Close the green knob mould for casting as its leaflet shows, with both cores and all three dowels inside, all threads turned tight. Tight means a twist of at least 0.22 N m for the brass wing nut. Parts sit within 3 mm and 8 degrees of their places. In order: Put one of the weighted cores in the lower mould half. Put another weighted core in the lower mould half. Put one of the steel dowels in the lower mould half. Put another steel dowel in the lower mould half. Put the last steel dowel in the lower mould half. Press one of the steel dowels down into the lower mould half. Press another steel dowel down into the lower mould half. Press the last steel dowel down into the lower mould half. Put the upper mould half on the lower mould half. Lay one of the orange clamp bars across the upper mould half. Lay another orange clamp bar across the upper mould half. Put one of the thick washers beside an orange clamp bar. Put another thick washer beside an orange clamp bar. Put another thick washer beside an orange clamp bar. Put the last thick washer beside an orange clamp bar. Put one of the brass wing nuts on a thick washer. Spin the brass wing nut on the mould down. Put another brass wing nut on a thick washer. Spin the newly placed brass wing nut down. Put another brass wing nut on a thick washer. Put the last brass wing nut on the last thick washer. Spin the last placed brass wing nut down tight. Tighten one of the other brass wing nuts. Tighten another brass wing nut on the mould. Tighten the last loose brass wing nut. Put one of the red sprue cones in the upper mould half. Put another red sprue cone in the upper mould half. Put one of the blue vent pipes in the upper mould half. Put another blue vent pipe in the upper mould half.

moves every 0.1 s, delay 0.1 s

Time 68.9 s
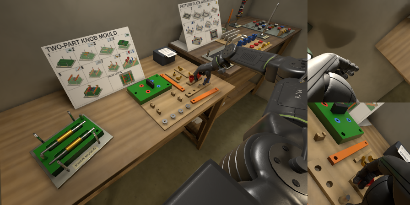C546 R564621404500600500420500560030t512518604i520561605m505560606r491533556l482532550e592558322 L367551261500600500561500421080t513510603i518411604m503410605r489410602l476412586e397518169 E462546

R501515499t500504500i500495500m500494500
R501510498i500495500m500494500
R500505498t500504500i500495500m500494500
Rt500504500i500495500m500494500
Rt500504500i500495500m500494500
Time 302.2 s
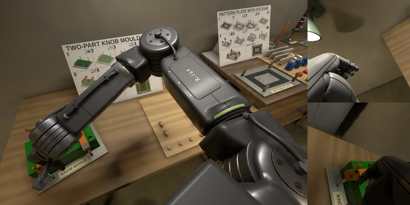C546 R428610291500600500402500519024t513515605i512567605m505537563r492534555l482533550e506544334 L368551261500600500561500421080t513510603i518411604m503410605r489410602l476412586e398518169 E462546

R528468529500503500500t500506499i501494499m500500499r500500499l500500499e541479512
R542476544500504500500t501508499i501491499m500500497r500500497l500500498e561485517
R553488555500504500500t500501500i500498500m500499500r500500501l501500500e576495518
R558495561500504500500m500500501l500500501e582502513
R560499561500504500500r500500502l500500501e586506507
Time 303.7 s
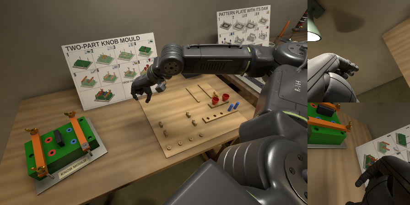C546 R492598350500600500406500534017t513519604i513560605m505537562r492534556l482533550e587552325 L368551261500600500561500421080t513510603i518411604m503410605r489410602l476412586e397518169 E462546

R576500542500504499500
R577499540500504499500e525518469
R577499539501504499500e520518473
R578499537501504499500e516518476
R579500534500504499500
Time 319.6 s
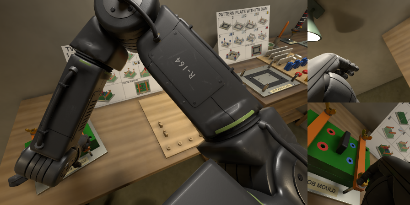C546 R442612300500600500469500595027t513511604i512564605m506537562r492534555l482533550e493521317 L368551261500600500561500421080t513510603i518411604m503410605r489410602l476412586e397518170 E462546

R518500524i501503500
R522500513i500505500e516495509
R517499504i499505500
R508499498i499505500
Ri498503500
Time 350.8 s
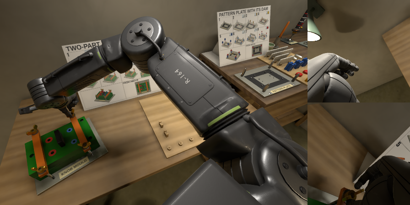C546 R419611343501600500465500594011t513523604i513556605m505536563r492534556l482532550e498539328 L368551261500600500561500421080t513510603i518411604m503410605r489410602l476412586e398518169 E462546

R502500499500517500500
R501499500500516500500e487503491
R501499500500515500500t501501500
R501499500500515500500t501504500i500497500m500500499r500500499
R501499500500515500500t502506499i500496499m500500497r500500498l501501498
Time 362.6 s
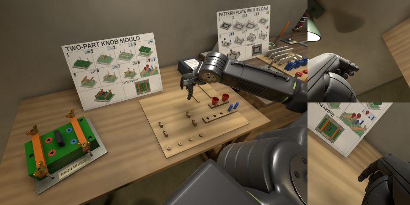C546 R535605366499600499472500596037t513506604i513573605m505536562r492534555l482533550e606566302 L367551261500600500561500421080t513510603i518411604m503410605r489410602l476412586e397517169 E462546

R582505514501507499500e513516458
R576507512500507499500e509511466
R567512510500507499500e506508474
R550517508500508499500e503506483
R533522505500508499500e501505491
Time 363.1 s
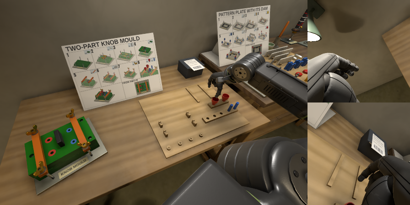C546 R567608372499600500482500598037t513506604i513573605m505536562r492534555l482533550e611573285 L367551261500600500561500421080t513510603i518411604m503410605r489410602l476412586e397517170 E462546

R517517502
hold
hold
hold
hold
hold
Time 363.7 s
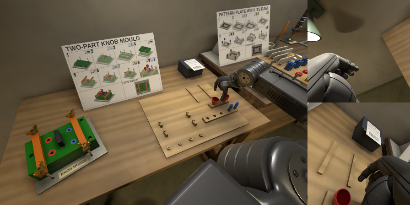C546 R576614373500600499489501599037t513506604i513573605m505536562r492534555l482533550e611574283 L367551261500600500561500421080t513510603i518411604m503410605r489410602l476412586e397517170 E462546

hold
R499499499
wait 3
R499508499501499500500t500502500i500497500
R498516499t500504500i500494500
R498522499t500504500
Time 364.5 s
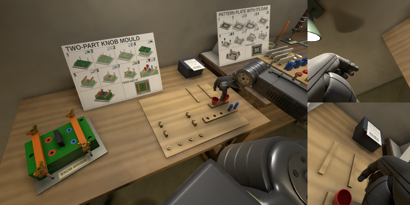C546 R575615373500600500488500599035t512507604i513572605m505536562r492534555l482533550e612574283 L367551261500600500561500421080t513510603i518411604m503410605r489410602l476412586e397517170 E462546

R499521499500499500500t500504500i500495500
R500516499t500504500i500495500
R501511499t500504500i500495500
Rt500504500i500495500
R500502499t500504500i500495500
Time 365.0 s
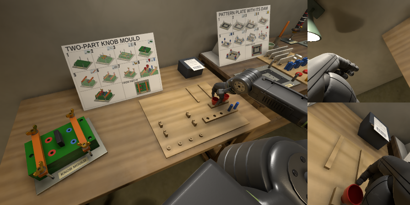C546 R575623373500600500487500599025t513513604i513563605m505536562r492534555l482533550e611574283 L367551261500600500561500421080t513510603i518411604m503410605r489410602l476412586e397517170 E462546

Rt500504500i500495500
Rt500504500i500495500
Rt500504500i500495500
Rt500501500i500499500
Rt500504499i500496499m500500499r500500499l500500499
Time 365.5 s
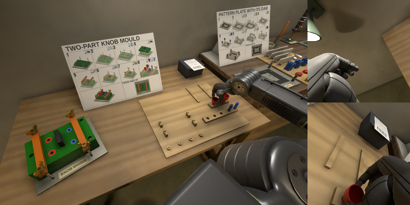C546 R575623373500600500487500599018t513517605i513558606m505536562r492534555l482533550e611574283 L367551261500600500561500421080t513510603i518411604m503410605r489410602l476412586e397517170 E462546

Rm500500498r500500497l500500498
R500491499t500505499i500494499m500500497e500502499
R500477498l501500498e500500499
R490463496500499500500i501495499m500500498r500501498e500498502
R472457492500498500500m500500498l500501498e499494509
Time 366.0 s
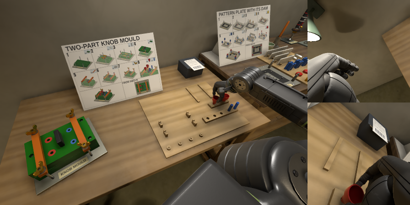C546 R575619373500600500487500599017t513517604i512557605m505536559r492534553l482533548e611575282 L367551261500600500561500421080t513510603i518411604m503410605r489410602l476412586e397517169 E462546

R451461487500497500500e497492518
R435472483500497500500
R427482481500497500500e493480534
R423489479500497500500
R422491478500497500500
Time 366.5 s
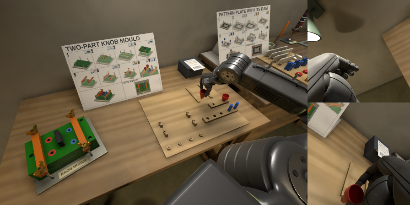C546 R555607368501600500484500599017t513517604i513557605m505536558r492535551l482534546e610571290 L367551261500600500561500421080t513510603i518411604m503410605r489410602l476412586e397517170 E462546

R422491478500497501500
R422491477500497501500
R423491477500497501500
R423491475500496501500
R423491475e439465558
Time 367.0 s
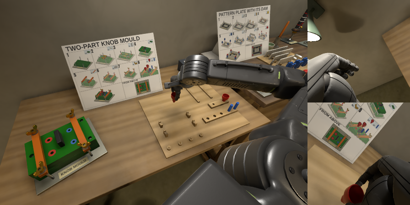C546 R519603359501600501480500598017t513517604i513557605m505536558r492535551l482534546e600559313 L367551261500600500561500421080t513510603i518411604m503410605r489410602l476412586e397517169 E462546

R423491475500497501500e430462554
R424490475500497500500e421456546
R424490474500496500500e415450535
R424490473e409442522
R424490473500497501500e406439508
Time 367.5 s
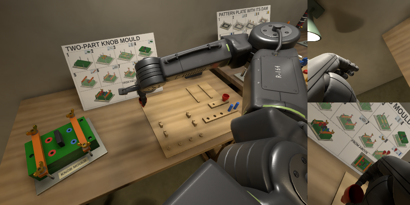C546 R487599348501600501475500597017t513517604i513557605m505536558r492535551l482534546e571542335 L368551261500600500561500421080t513510603i518411604m503410605r489410602l476412586e397517169 E462546

R425490473500497501500e405443495
R425490472500497501500e410458488
R425490471500497500500e416473484
R425490470500496501500e420480477
R425491470e425488474
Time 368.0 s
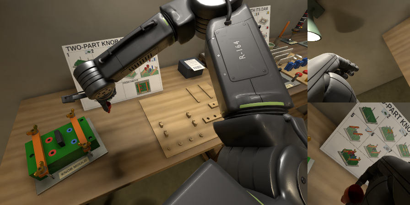C546 R455596338501600501472500596017t513517604i513557605m505536558r492535551l482534546e532521334 L368551261500600500562500421080t513510603i518411604m503410605r489410602l476412586e398517169 E462546

R425490469500496501500e430496472
R426490469e434505472
R427492468500496501500e437512470
R427496469500496501500
R435508471500496501500e446535476
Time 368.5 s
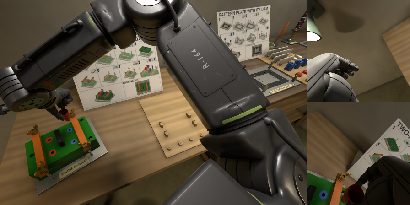C546 R424592325502600501468499595017t513517604i513557605m505536558r492535551l482534546e502520323 L368551261500600500561500421080t513510603i518411604m503410605r489410602l476412586e398517169 E462546

R448523477500496501500e457551488
R467535485e471555498
R484538494499497501500e484550505
R495530499e493536506
R500518500e498522505
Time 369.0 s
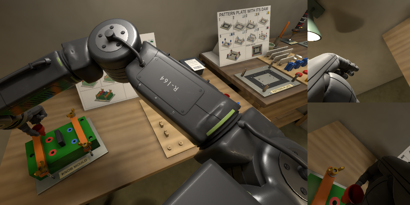C546 R406603318502600500464500593017t513517604i513557605m505536558r492535551l482534546e485537317 L368551261500600500561500421080t513510603i518411604m503410605r489410602l476412586e398517169 E462546

hold
hold
hold
hold
hold
hold
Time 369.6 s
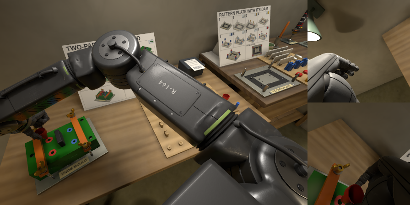C546 R406606318501600500463500593017t513517604i513557605m505536558r492535551l482534546e485542318 L368551261500600500561500421080t513510603i518411604m503410605r489410602l476412586e398517169 E462546

R502499501
R503499501
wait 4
R501500500
R501502500e500506501
R501504500e500510502
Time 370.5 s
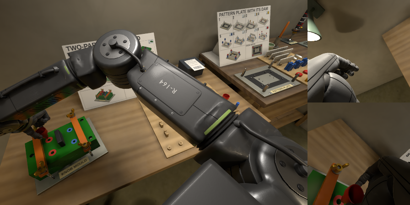C546 R406606318501600500463500593017t513517604i513557605m505536558r492535551l482534546e485542319 L368551261500600500561500421080t513510603i518411604m503410605r489410602l476412586e398517169 E462546

R501505500e498511501
R501506500e499510501
R502506500e500511502
R502506500e498511501
R502507500e498513501
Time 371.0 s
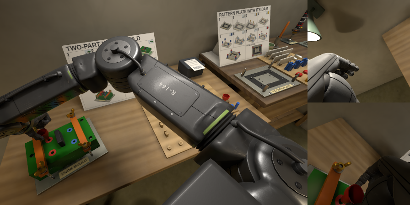C546 R406608318501600500463500593017t513517604i513557605m505536558r492535551l482534546e485546320 L368551261500600500561500421080t513510603i518411604m503410605r489410602l476412586e398517169 E462546

R501507500
R501507499
R502506500
hold
R502501500
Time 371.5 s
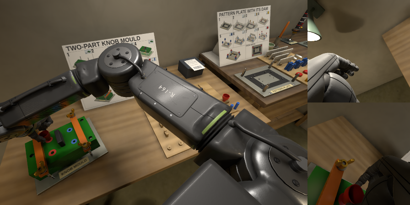C546 R406611318501600500463500593017t513517604i513557605m505536558r492535551l482534546e485549320 L368551261500600500561500421080t513510603i518411604m503410605r489410602l476412586e398517169 E462546

hold
hold
hold
Rt501504500i500496499
Rt500502500i500498500
Rt500499500i500501500
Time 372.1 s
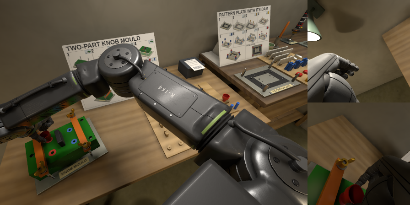C546 R406612318501600500463500593017t513517604i513557605m505536558r492535551l482534546e485549320 L368551261500600500561500421080t513510603i518411604m503410605r489410602l476412586e398517169 E462546

R501499500i500501500
R501497500t500498500i500502500
R501491500t500498500i500502500
R502475500t500496500i500505500e501481498
R507459502t500490500i500511500m500500502r500500502l500500501e506465499
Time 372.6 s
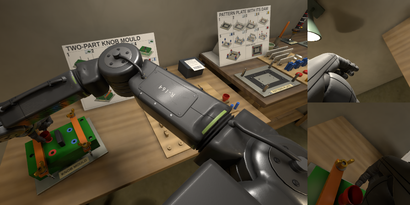C546 R406610318501600500463500593021t513514604i513560605m505536558r492535551l482534546e485549320 L368551261500600500561500421080t513510603i518411604m503410605r489410602l476412586e398517169 E462546

R525456510501499500500i500512500m500500503r500499503l500499502e521448506
R546463519501498500500t500494500m500500504l501499502e539439513
R565479528500497500500t500498500r500499502l501499502e554445521
R575492532e563461526
R579501534499498499500r500500501l500500501e569479530
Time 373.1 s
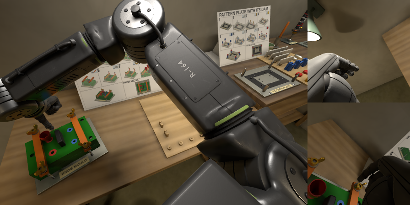C546 R420596325500600502460499592037t512505604i513573605m505536562r492534554l482533549e496529324 L368551261500600500561500421080t513510603i518411604m503410605r489410602l476412586e398517169 E462546

R579505533499497499500r500500501l500500501e573491529
R579506533e576497525
R579506531499497499500e582507522
R580506530500497499500
R581506529500497499500
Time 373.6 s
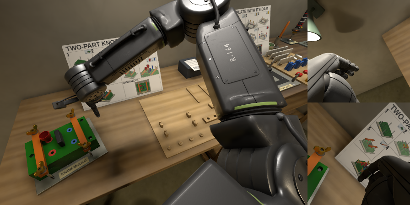C546 R453598338500600501457499590037t512505604i513573605m505536562r492534555l482533550e527524335 L368551261500600500561500421080t513510603i518411604m503410605r489410602l476412586e398518169 E462546

R581506529500497499500
R580506528499497499500e597539494
R580506528500497500500e599551483
R580507528500497500500e597558471
R581506527500497500500e587560459
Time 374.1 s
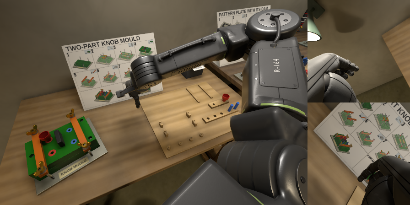C546 R482600349500600500453500588037t512505604i513573605m505536562r492534555l482533550e567536335 L368551261500600500561500421080t513510603i518411604m503410605r489410602l476412586e397518169 E462546

R581506526500497499500
R582506525500497499500
R582506524
R581506523501497499500e542542440
R581505523501497499500e531538444
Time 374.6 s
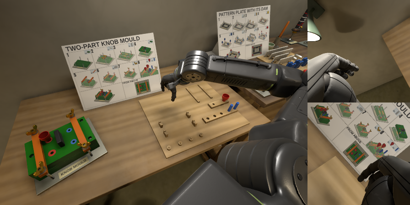C546 R519603361500600500449500586037t512505604i513573605m505536562r492534555l482533550e599560314 L367551261500600500561500421080t513510603i518411604m503410605r489410602l476412586e397518169 E462546

R581505523501497499500e522530451
R581505522500497499500e516524457
R581506520500497499500e511517465
R581505520500497499500e508512472
R581505519500497499500e505510479
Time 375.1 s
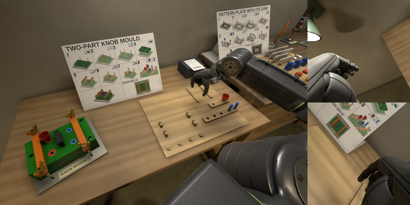C546 R549605369500600500445500584037t512505604i513573605m505536562r492534555l482533550e609573293 L367551261500600500561500421080t513510603i518411604m503410605r489410602l476412586e397517169 E462546

R580505519500497499500e502507488
R574508517500497500500e500505495
R565512515500497500500e499503501
R548518512501497499500
R531521508
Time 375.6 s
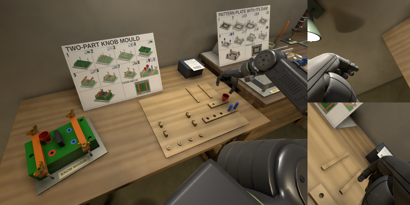C546 R584609377499600500441499581037t512505604i513573605m505536562r492534555l482533550e610576287 L367551261500600500561500421080t513510603i518411604m503410605r489410602l476412586e397517170 E462546

R516517504
R506509501500499499500
hold
hold
hold
hold
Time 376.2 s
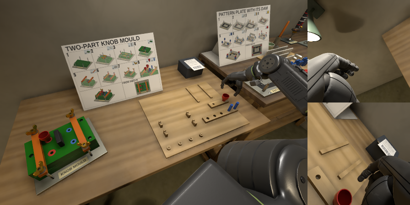C546 R590615379500600500440500580037t512505604i513573605m505536562r492534555l482533550e609576288 L367551261500600500561500421080t513510603i518411604m503410605r489410602l476412586e397517170 E462546

hold
R499498499
R498498498
hold
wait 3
R501508500t500505500i500495500
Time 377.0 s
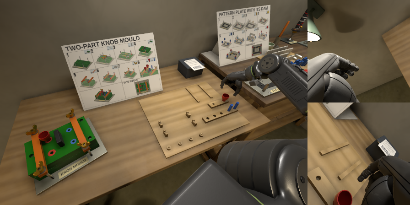C546 R589614379501600500440500580037t512505604i513573605m505536562r492534555l482533550e609576288 L367551261500600500561500421080t513510603i518411604m503410605r489410602l476412586e397517170 E462546

R501517500
R501522500
R501520499t500504500i500495500
R500515499t500504500i500495500
R500511499i500495500
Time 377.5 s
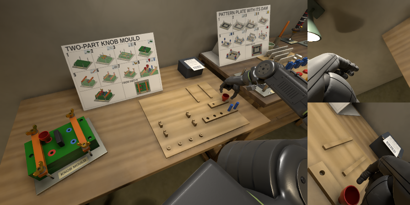C546 R589621379501600500440500580028t513511605i513566605m505536562r492534555l482533550e609577288 L367551261500600500561500421080t513510603i518411604m503410605r489410602l476412586e397517169 E462546

Rt500504500i500495500
R500502499500499500500t500504500i500495500
Rt500504500i500495500
Rt500504500i500494500
Rt500504500i500494500
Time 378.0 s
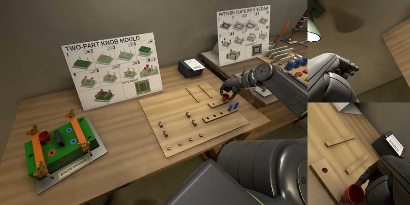C546 R589623379500600500439500579019t513516605i513559606m505536562r492534555l482533550e609578288 L367551261500600500561500421080t513510603i518411604m503410605r489410602l476412586e397517170 E462546

Rt500502499i500497499
Rt500504499i500495498m500500498r500500498l500501499
Rt500507499i501493498l500500498
R500490499i501494499m500500497r500500497e499502500
R499475499l500500498
